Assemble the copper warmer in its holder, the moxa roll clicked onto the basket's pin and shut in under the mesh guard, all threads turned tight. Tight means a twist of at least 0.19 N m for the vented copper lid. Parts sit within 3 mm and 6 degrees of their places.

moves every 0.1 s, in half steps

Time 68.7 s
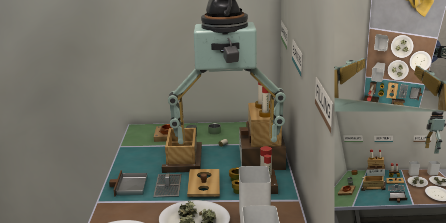C519 R525610519500600500400500508176e459427518

hold
R500506500
R500518500e500518500
R500536500e500536500
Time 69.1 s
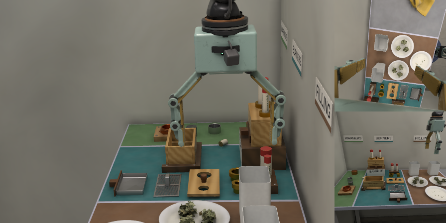C519 R525613519500600500400500508176e459428518

R498550501e502548499
R500554500e506548500
R500550500e504546501
R500544500e500544500
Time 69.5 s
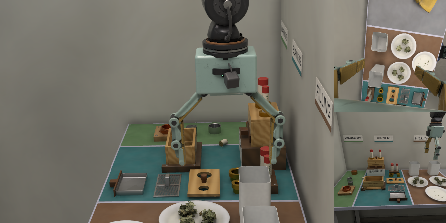C519 R525623519500600500400500508176e460439518

R500540500e496542499
R500538500e494540500
R500530500e491536499
hold
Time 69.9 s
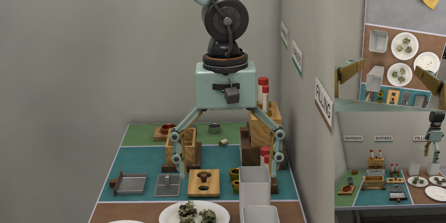C519 R525630519500600500400500508176e459447518

hold
hold
hold
hold
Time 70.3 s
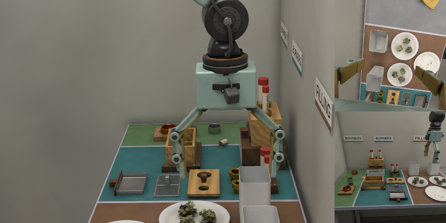C519 R525630519500600500400500508176e459447518

R501498516500496500460
R502492537500490500460
R503484573500482500460
R502478602500476500460
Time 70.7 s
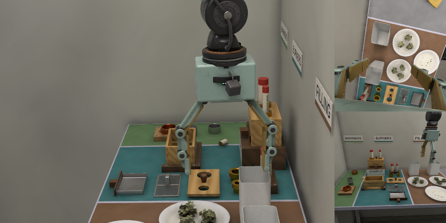C519 R525628529500600500400500499148e458447522

R505476623500472500460
R504474629500468500460
R503474632502468499460
R504474633504468501460
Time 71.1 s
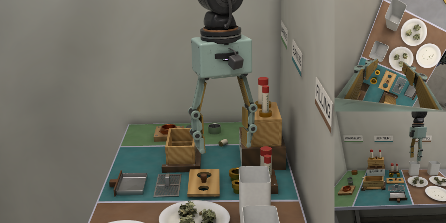C519 R526622556500600498403500477090e454446537

R504478633504468501466
R504482633504468501500
R502488634504468501500
R504496633504470501500
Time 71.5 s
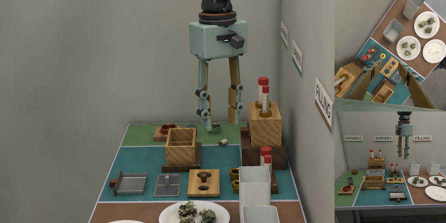C519 R527619583500600498410499456063e452447552

R506506635504470501500
R506514635504470501500
R504520633504472499500
R506528633504474499500
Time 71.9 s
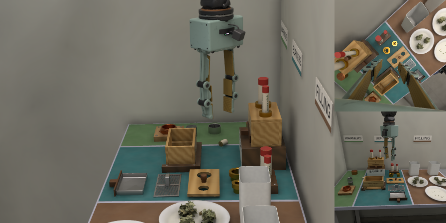C519 R528622610500600498421499438063e454454568

R505534631504474499500
R506542628506474500500
R506548627506476500500
R505550625506476498500
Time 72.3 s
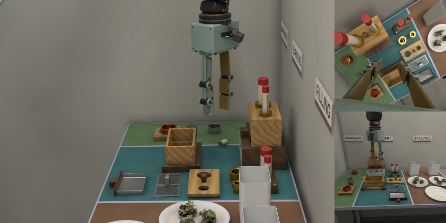C519 R529630636499600498433498425063e457465584

R506552627504476499500
R506550627504476499500
R508552626506478498500
R507552624506476498500
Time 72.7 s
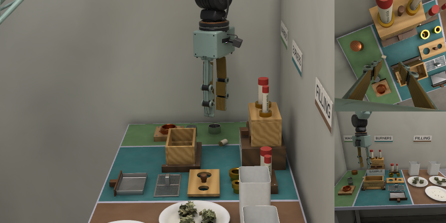C519 R529640662499600498447498415063e460480601

R507552624506476498500
R507554624506476498500
R506550616506478498500
R507546605505480496500
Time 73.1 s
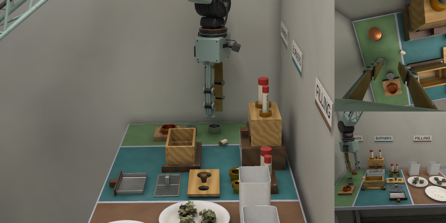C519 R530650687499600498462497408063e462498617

R507546573505488496500
R504544543506492498500
R503532516
R503518503
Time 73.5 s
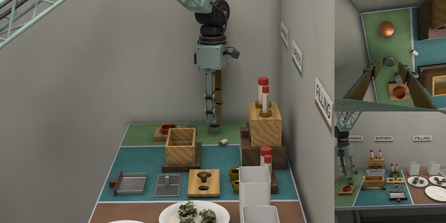C519 R531657695499600499467498406063e463509624

R504506499
hold
hold
R499498498
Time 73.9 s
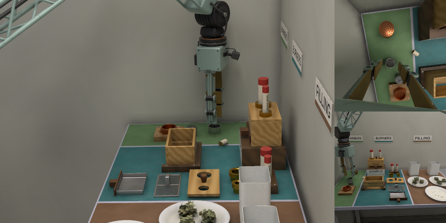C519 R531658695500600500466500406063e463509623

hold
hold
hold
R498512501
R497522499
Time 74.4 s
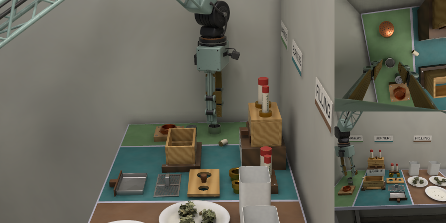C519 R531658695500600500466500406063e463509623

R497530499
R500526500
R501520502
R500514500
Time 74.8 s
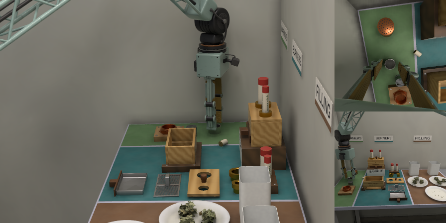C519 R531663695500600500466500406063e464512624

hold
hold
hold
R500500500500500500476
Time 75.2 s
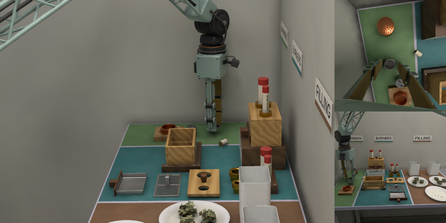C519 R531664694500600500466500406063e464512624

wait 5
R500500500500500500496
hold
hold
hold
hold
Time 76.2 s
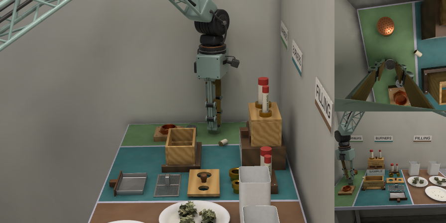C519 R531664694500600500466500406042e464512624

R500484500
R498464501
R489440499500498500500
R474432498500496500500
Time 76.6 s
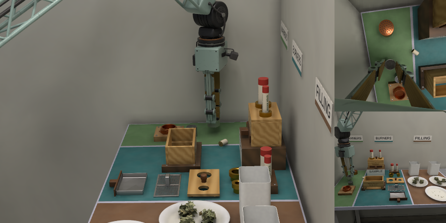C519 R530656694500600501467501406042e462508623

R444444495498490501500
R411468491498482501500
R385492489498478501500
R376496488498476501500
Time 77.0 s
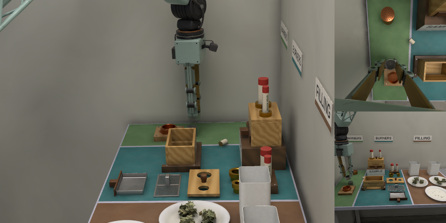C519 R511650693502600501479502402042e452493622

R387498489497478503500
R405500491497482503500
R435512494497488505500
R461522496497492505500
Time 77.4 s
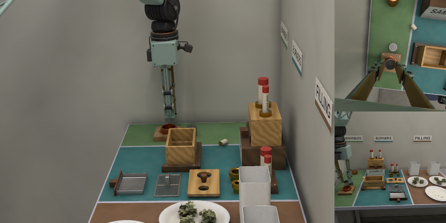C519 R493651691502600501491501400042e441484623

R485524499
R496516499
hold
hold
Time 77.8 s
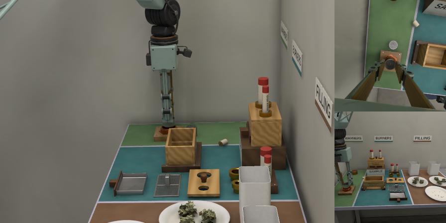C519 R492654691500600500492500400042e442486624

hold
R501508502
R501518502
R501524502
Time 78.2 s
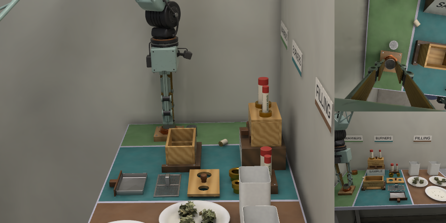C519 R492656691500600500492500400039e442487625

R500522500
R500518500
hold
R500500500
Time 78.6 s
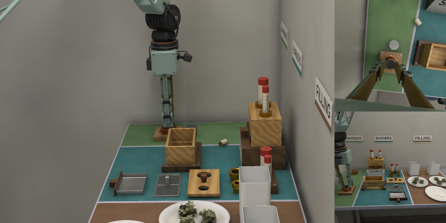C519 R492658691500600500492500400039e443489626

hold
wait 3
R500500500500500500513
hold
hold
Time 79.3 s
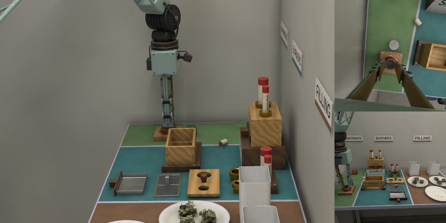C519 R492658691500600500492500400045e443489625

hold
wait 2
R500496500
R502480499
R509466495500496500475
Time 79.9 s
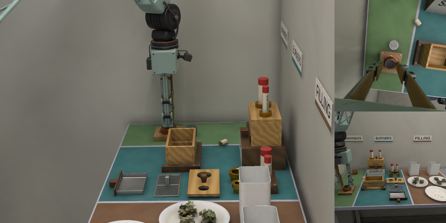C519 R492657691500600500492500400052e443488625

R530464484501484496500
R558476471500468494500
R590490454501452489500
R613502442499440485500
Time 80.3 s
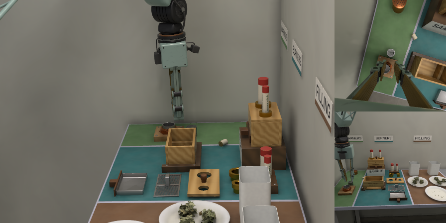C519 R503651686504600501512500401027e446484619

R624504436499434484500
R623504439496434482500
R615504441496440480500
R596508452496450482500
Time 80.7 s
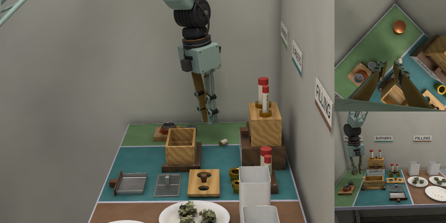C519 R528652673513599504555496417027e456486611

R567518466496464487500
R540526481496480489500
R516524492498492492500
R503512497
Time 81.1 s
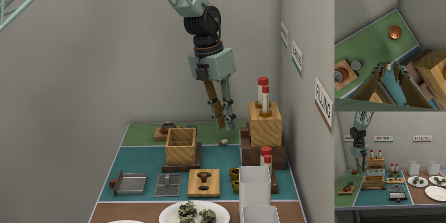C519 R537656668519598505569490428027e461488608

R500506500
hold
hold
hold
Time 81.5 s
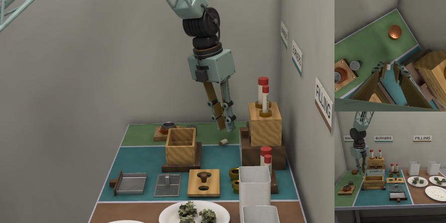C519 R537657668520598504569490428027e461489609

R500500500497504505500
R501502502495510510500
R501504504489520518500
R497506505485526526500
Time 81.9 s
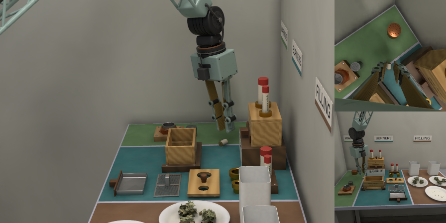C519 R537657668513599500564491423027e463492610

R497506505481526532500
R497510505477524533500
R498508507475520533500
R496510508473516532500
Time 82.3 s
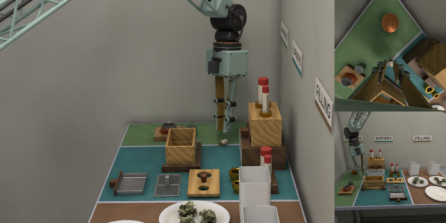C519 R537658669490598484552492415027e471511616

R497508505476514529500
R497508503479510526500
R496504501483508520500
R497506503488506514500
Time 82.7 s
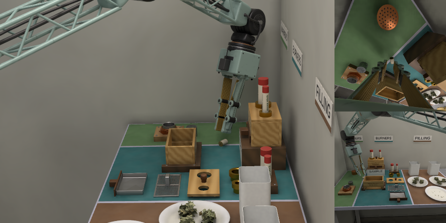C519 R537659670472592472547488412027e479537621

R498504501492502509500
R499502498496500506500
hold
hold
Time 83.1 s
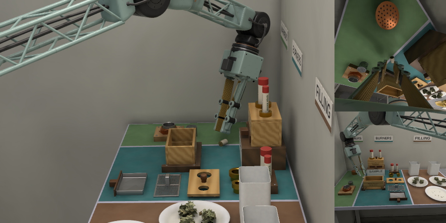C519 R536659670467589469546486412027e480545622

hold
hold
R495500504499508496511
R488498508497520490500
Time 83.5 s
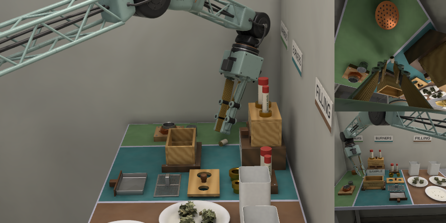C519 R536660670467589469544486412027e480545622

R479496513494536481500
R474494517493550473500
R472494518494562468500
R475492514494566468500
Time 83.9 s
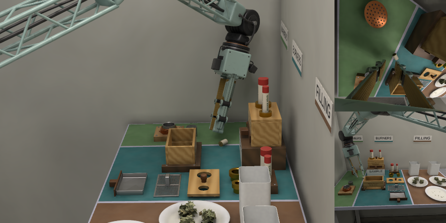C519 R531659673473593474510476403038e475531622

R480494509496570470500
R483494506499570471500
R487494500499572473500
R491494497500572475500
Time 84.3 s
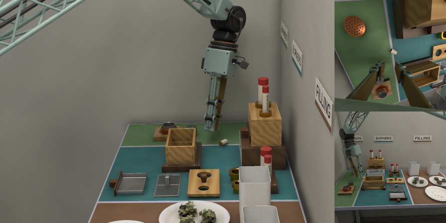C519 R527658674482597483457477413038e470514620

R495494491503574476500
R500494487503574478500
R505496484506574481500
R509498482507574483500
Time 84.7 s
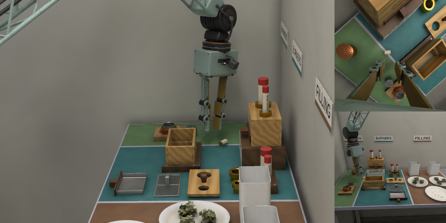C519 R527658672491599492416488447038e466502615

R510496478509576482500
R510496480510576484500
R508498479511576488500
R508496480513574489500
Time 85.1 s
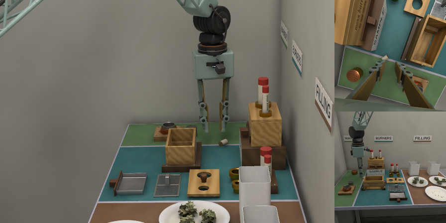C519 R529657668501600501400501498038e464492609

R508498480514574491500
R508496480516574491500
R508498480516570492500
R507498483517564494500
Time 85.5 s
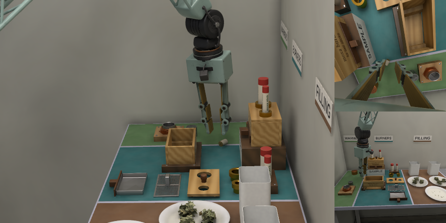C519 R531657664510599510413504549038e463485604

R506496487514550498500
R503500491510534499500
R503502495504518501500
R501504497502508499500
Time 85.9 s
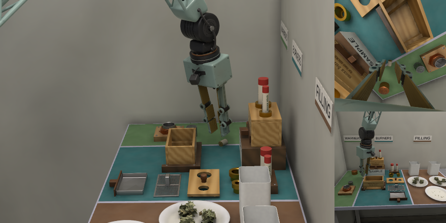C519 R532657662515598515429500571038e462482601

R500504500500502500500
R498502501
hold
hold
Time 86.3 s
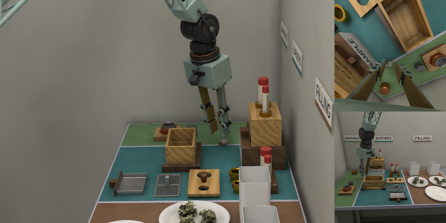C519 R532657662515598515430500572038e462483602

hold
R503512501495496504500
R505526503492492507500
R505544503487494513500
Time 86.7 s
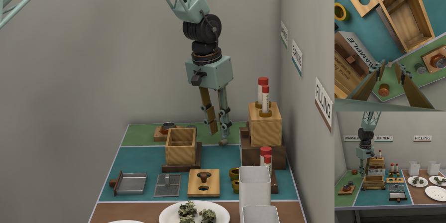C519 R532659662512599512428500570038e464486603

R502552499487498513500
R500540500490500509500
R500524500496500506500
R500506500
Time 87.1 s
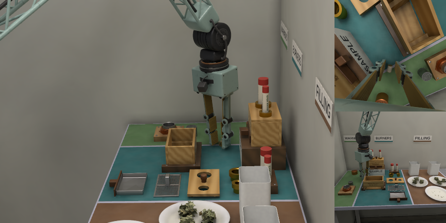C519 R532667662505600505428500569038e468495607

hold
hold
R500498500499500498477
hold
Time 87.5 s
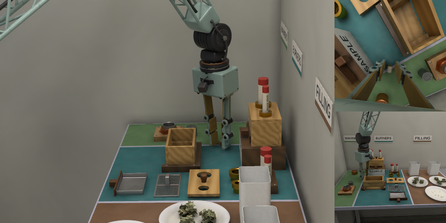C519 R532668662505600505428500569038e468495607

hold
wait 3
R500500500500500500496
hold
hold
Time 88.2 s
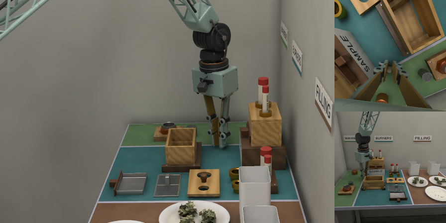C519 R532668662505600505428500569017e468495607

R500484500
R500464500500498500500
R495442504499492496500
R488438508497484490500
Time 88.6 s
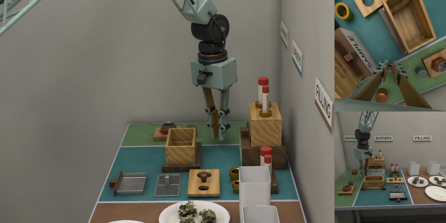C519 R532660662507600505425502566017e466490606

R479454513493470479500
R472474518490458470500
R469492521489458468500
R471496520489462472500
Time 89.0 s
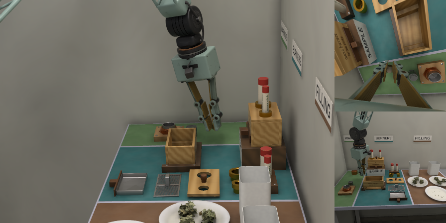C519 R526654666524597504412520543017e455481609

R477498518488466477500
R478500516487470479500
R479498513487472479500
R477496514486472477500
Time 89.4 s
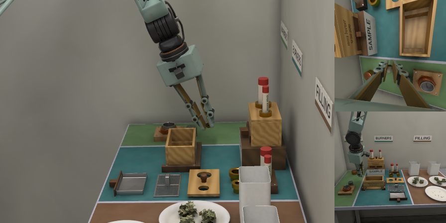C519 R522654669538592503409537521017e446479614

R478496516486470477500
R476496516484470476500
R474496517477466474500
R469496521472462467500
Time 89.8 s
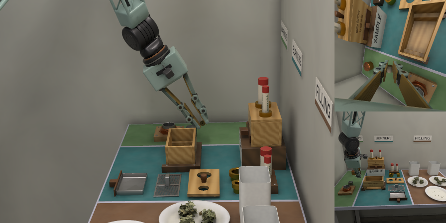C519 R517653672552585502415552494017e438479621

R464496525465456463500
R456494531456450456500
R452492535446448450500
R449492536441452448500
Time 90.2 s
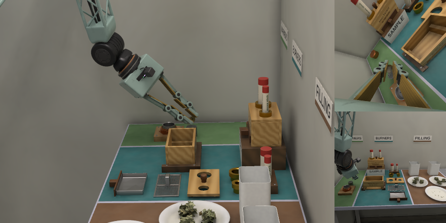C519 R507652678575567501443564449017e425485634

R448494534436456447500
R448494534433462448500
R448492534430466447500
R447492532426474448500
